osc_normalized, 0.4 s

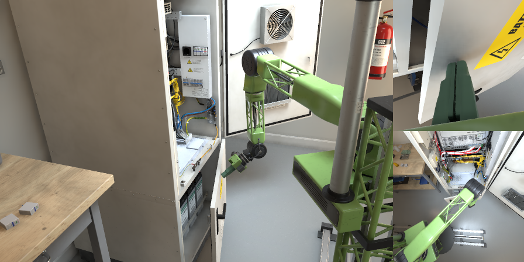R 699 367 571, -7 82 -57, 38 -51 -77, 0. Base. Camera -807 719 1603, 89 -14 -44, -18 -98 -5

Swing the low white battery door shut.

[0.199, 0.256, -0.003, -0.008, -0.001, -0.093, 0.99, 0.000, 0.000, 0.000]
